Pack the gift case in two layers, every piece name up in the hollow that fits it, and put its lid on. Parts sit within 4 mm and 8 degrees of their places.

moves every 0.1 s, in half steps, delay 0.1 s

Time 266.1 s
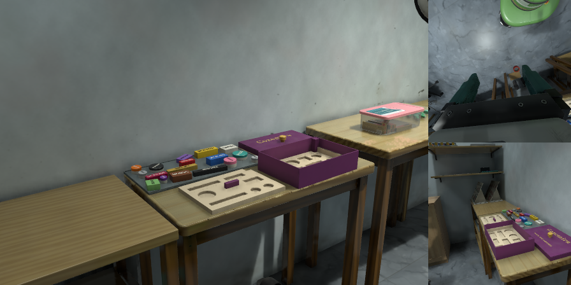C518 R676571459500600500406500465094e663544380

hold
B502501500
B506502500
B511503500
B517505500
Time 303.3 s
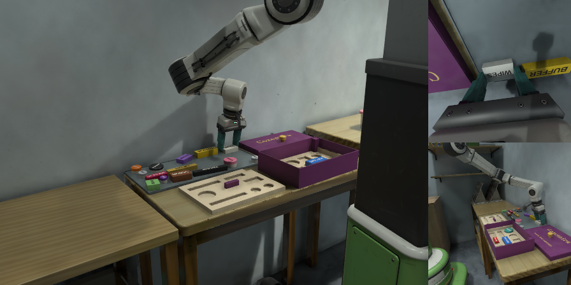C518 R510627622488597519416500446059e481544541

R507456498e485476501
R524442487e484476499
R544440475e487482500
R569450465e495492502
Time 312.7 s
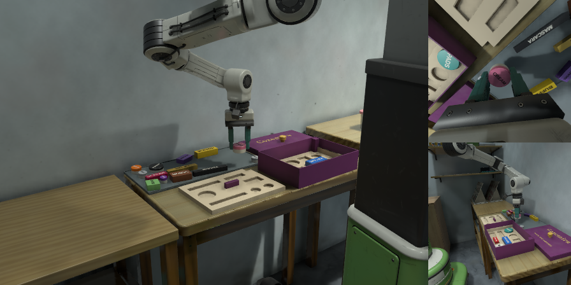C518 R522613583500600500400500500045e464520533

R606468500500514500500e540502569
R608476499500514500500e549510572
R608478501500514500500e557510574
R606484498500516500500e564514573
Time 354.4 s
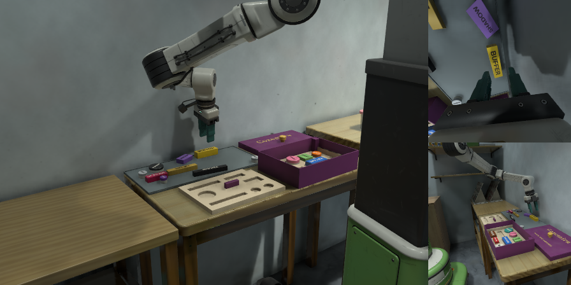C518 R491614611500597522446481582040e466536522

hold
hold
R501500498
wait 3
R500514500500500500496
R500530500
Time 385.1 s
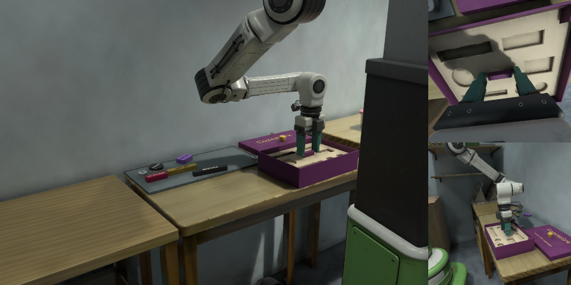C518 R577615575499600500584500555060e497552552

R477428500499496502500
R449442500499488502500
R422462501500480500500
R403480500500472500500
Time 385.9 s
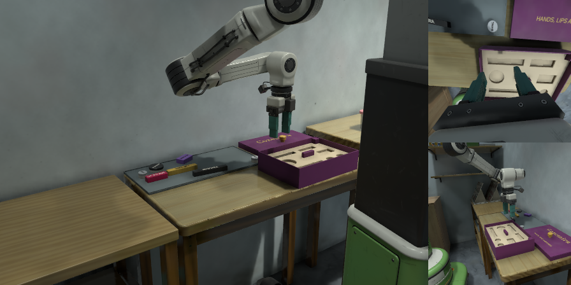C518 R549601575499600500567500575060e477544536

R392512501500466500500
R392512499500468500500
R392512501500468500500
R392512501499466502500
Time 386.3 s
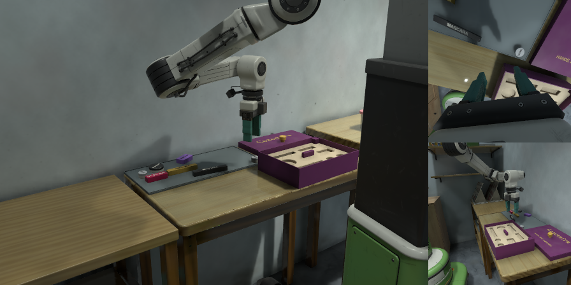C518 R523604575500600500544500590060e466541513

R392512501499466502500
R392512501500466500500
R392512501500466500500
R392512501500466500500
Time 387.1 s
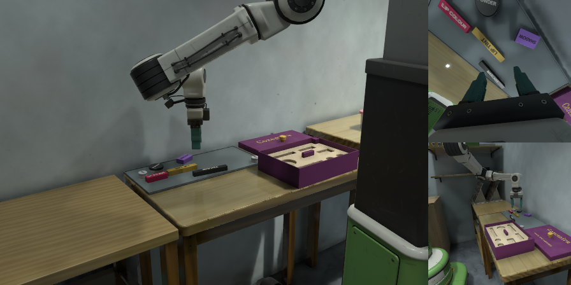C518 R480609576500600499498501600060e463538496

R392514501499468502500
R396516502499470502500
R409520500500478500500
R434526501502488501500
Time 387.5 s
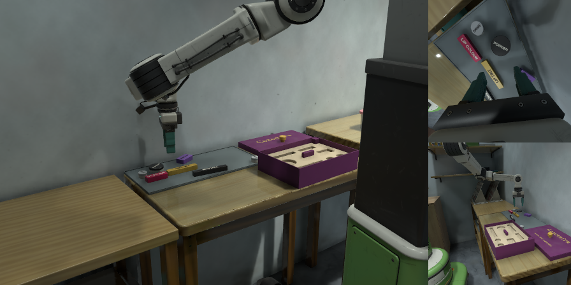C518 R457613576500600499475501597060e463538496

R460526501501496503500
hold
R496504501
hold
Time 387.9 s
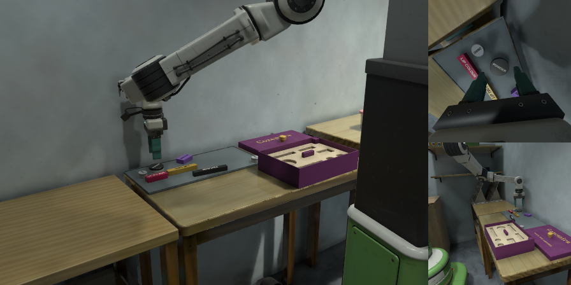C518 R447617576500600500469500595060e463539498

hold
hold
R503498499
hold
R502500501
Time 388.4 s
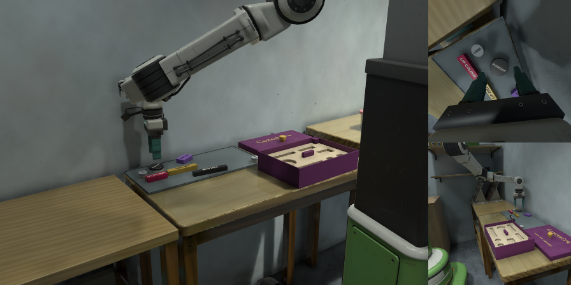C518 R447617576500600500469500595060e463539498

R502500501
hold
hold
R500512500
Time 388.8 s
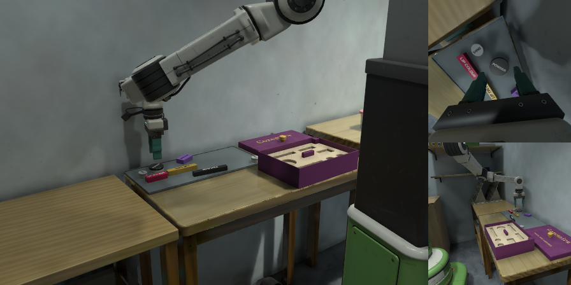C518 R447617576499600500469500595060e464539498

R503528499
R503540499
R503542499
R500536500
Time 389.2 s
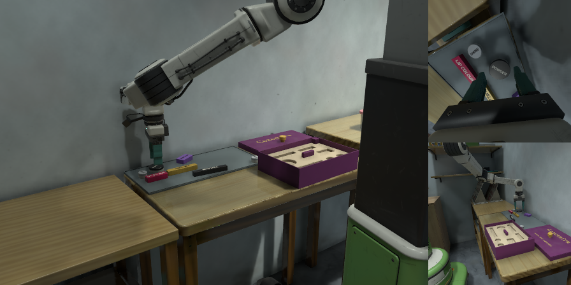C518 R448624576500600500469500595060e465542498

R500526500
R500512500
hold
R500500500
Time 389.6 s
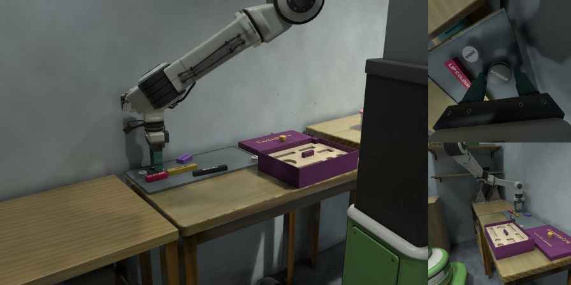C518 R448628576500600500469500595060e467544500

hold
R500500500500500500487
hold
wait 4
R500496500
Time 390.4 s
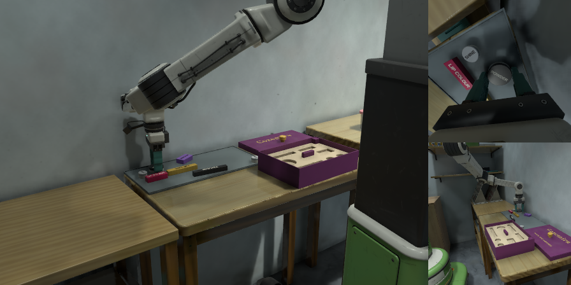C518 R448629576499600500469500595050e467544500

R503478499e491486497
R509460499
R531448496
R560448493
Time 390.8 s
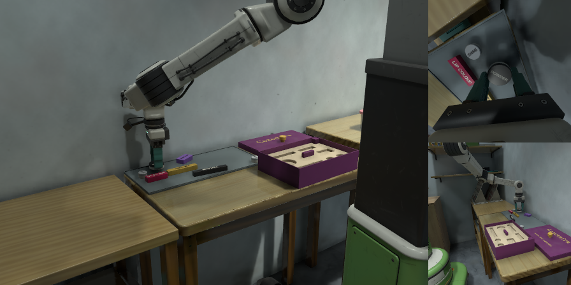C518 R448624576499600500469500595050e465542499

R582458490
R595472488498500499500
R603482489e505508487
R604488487e506510494
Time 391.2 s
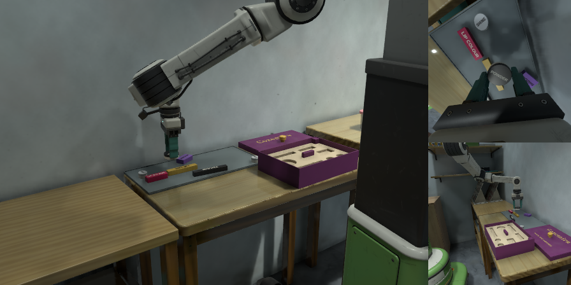C518 R464616574499600500469500595050e465542493

R604490487
R606490488
R604490487
R603490489
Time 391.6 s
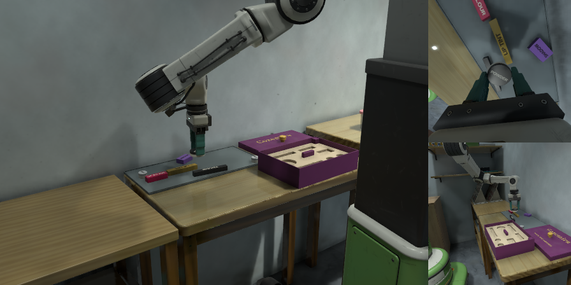C518 R486613571499600499469500595050e467545492

R603490489
R604490487500500500500
R604490487
R606490488
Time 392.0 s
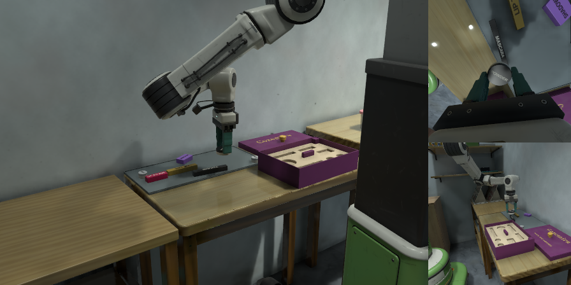C518 R508611569499600500469500595050e470550496

R604490487
R604490487
R603490489e529524558
R604490487e523510574
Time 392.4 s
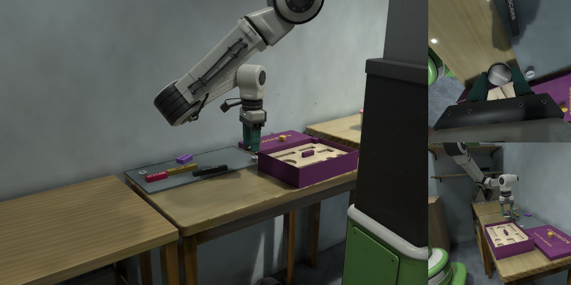C518 R533609566499600500469500595050e478558508

R601492488e522500584
R597498489e526498585
R573510489e523496569
R547518493e519502538
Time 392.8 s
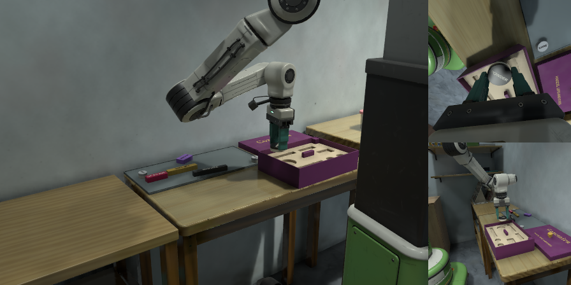C518 R552608563499600500469500595050e482558521

R522514497e510504514
hold
hold
hold
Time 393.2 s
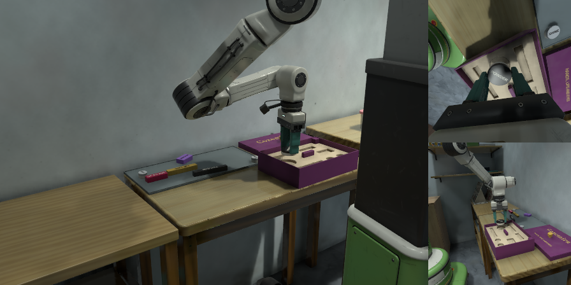C518 R558611562499600499469500595050e484558526

R499510502
R497522501
R498530499
R500530500
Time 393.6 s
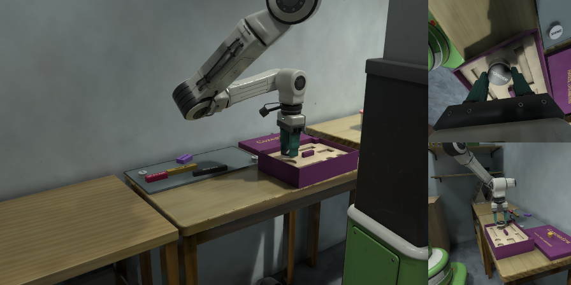C518 R558614563499600499469500595050e484558526

R500526500
R500520500
R500514500
R500510500
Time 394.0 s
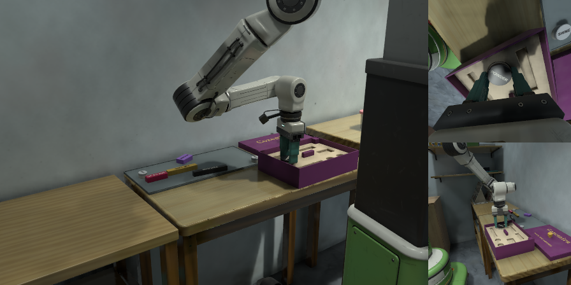C518 R558619563499600499469500595050e485559525

R500506500
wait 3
R500498500500500500507
hold
hold
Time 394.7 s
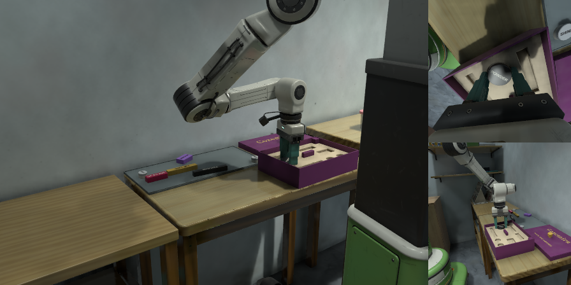C518 R558620563499600499469500595050e485560524

hold
hold
hold
R500490500
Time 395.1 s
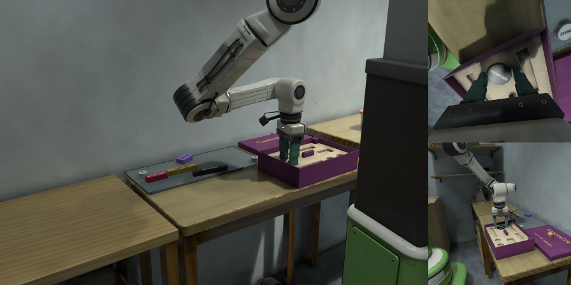C518 R558620563499600499469500595057e485560524

R500470500
R485454501
R463450504498498499500
R437458506498496499500
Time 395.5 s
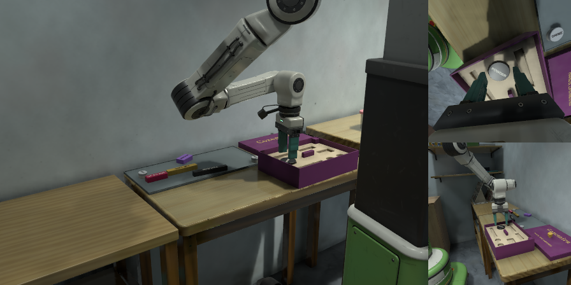C518 R556613563500600499469500595057e484558525

R415472507500494500500
R401488506500494500500
R396500507500494500500
R396508507500494500500
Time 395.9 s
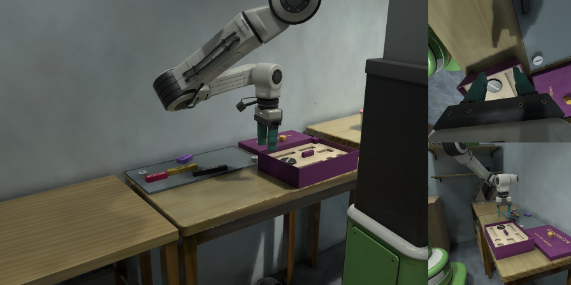C518 R535609565500600499465501594057e470547513

R396510507500494500500
R396510507500494500500
R396512509502494501500
R397514509502494501500
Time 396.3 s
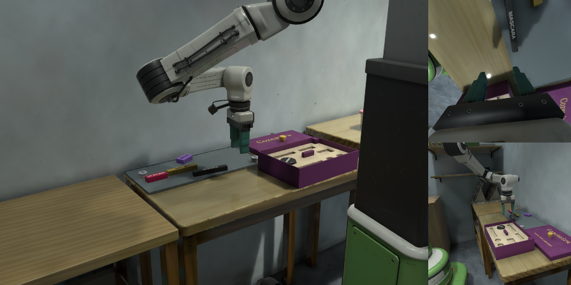C518 R513611566500600499461501592057e464540501

R402516509500494500500
R418520506500494500500
R444526504
R470524502
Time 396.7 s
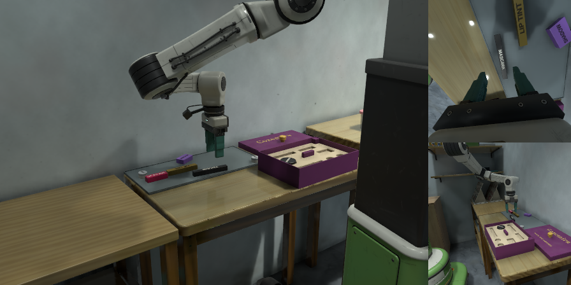C518 R496615568500600500457501590057e462537495

R489512501
R498502499
hold
hold
R500512500500500500467
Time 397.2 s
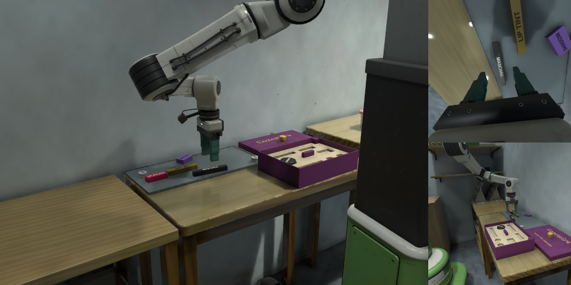C518 R494617568500600500457500590057e463538494

R500528500
R500540500
R500542500
R500536500
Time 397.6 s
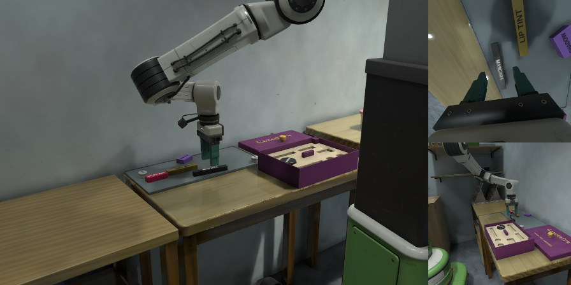C518 R494624568500600500457501590051e465541495

R500526500501500503500
R500514500
R500504500500500500500
hold
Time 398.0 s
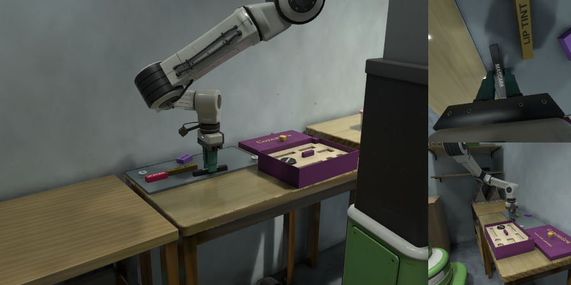C518 R494628568499600500457500590024e466543495

hold
R501500498500500500487
hold
hold
hold
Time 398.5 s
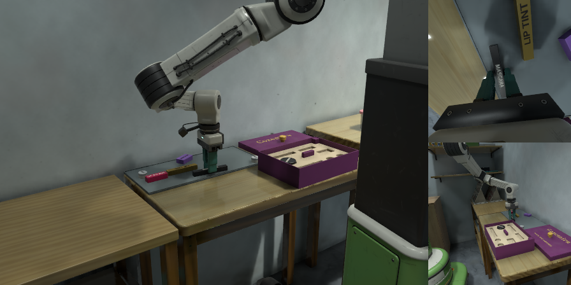C518 R494628568500600500457500590019e466543495

hold
hold
R500496500
R502476501
R508454501
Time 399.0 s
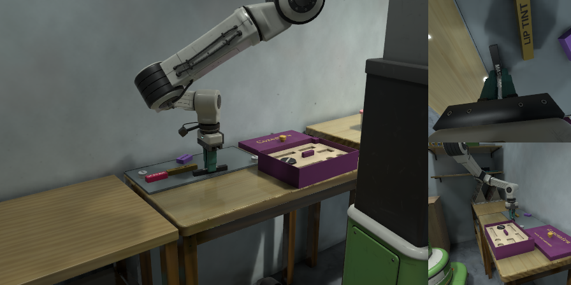C518 R494628568500600500457500590014e465543495

R531440496
R556436492498498499500
R580446487498496499500
R598460485500494500500
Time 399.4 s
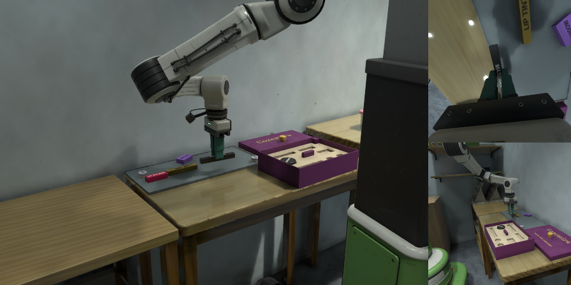C518 R502615567500600500456500590014e464540495

R608472482500494500500
R610480483500494500500
R610484483500494500500
R610484483500494500500
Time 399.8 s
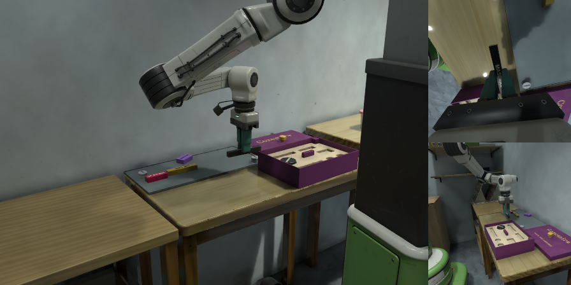C518 R525610563500600500452500588014e467545502

R610484483500494500500
R610484483
R610484481498496499500e551530581
R610488483498494499500e546506607
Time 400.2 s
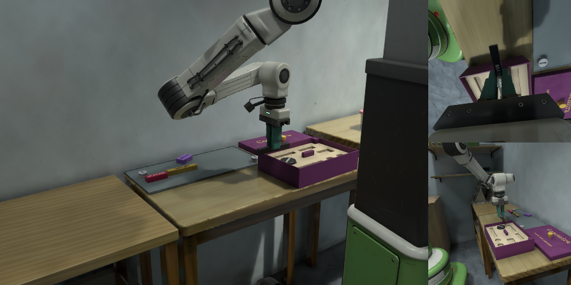C518 R548607559500600500449500586014e476555514

R607496484500494500500e551496615
R601506484501494498500e560502601
R575522485e548500569
R545532492
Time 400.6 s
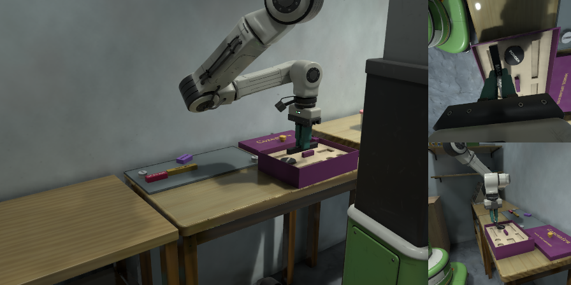C518 R570607556500600500445500584014e488556536

R518522498
hold
R500500500
hold
R501502498
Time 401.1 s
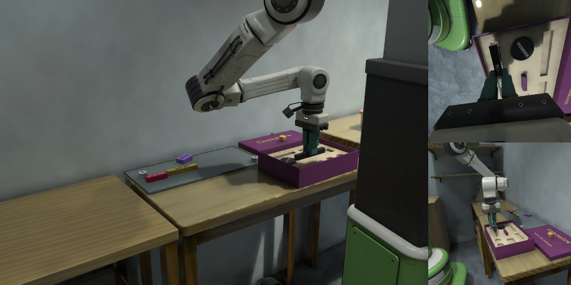C518 R574611555500600500445500584014e492557540

R499510497
R499520497
R500528500
R500530500
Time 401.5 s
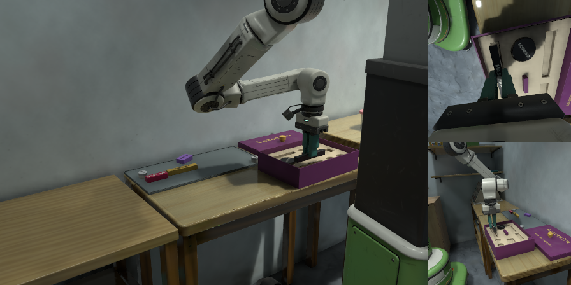C518 R573614554500600500445501584014e492557539

R500528500
R500522500
R500516500
R500510500
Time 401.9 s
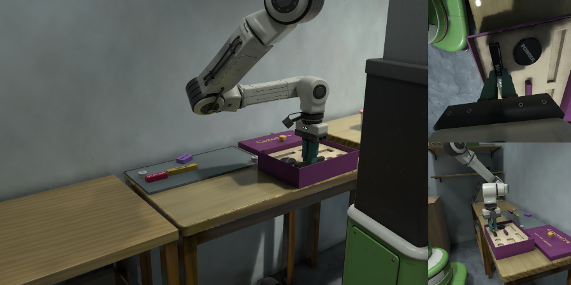C518 R573619555500600500445501584014e492558538

R500504500
hold
hold
R500500500498500499516
hold
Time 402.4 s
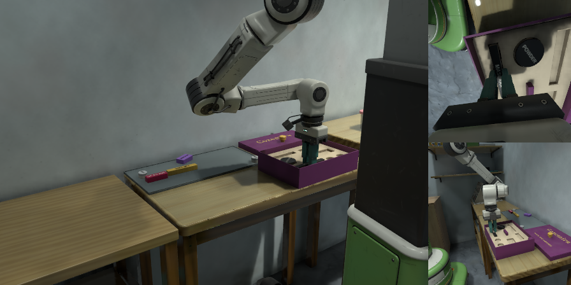C518 R573620555500600499445501584014e492558538

R500500500500500500500
hold
hold
hold
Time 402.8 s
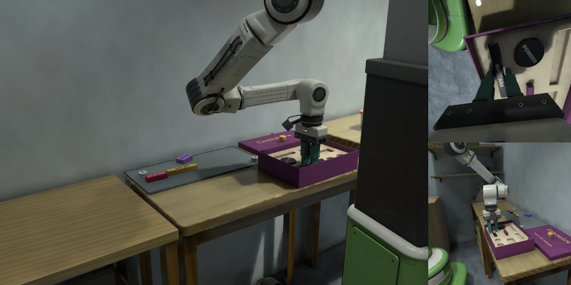C518 R573620555500600499445501584030e492558538

R498486499
R497466501
R477454500
R443456499
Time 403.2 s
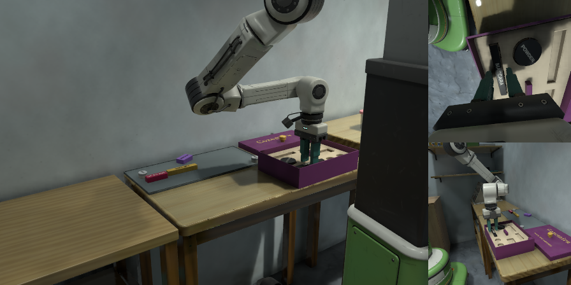C518 R573617555500600499445501584030e492558538

R413468502
R396484502
R388496500
R386500499
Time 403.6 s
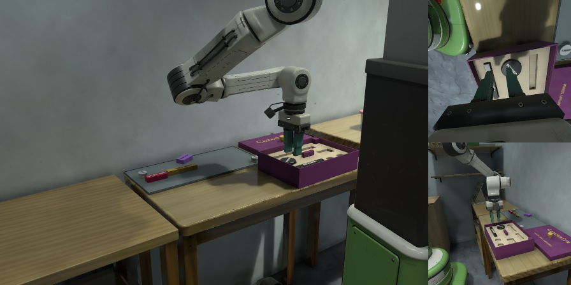C518 R557610555500600499445501584030e477548531

R386502499
R387504502
R387504502500502500500
R386502501
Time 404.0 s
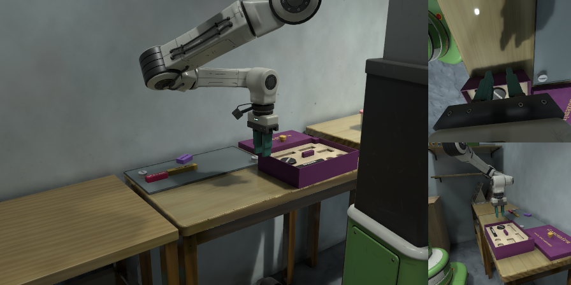C518 R533611555500600499445501584030e463534514

R386502501
R387502502
R387502502
R386502501
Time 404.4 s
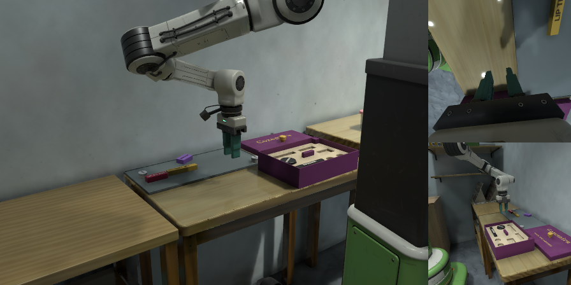C518 R508611556501600499446501584030e456522500

R386502501
R387502502502500501500
R387502502
R387504502e498480476
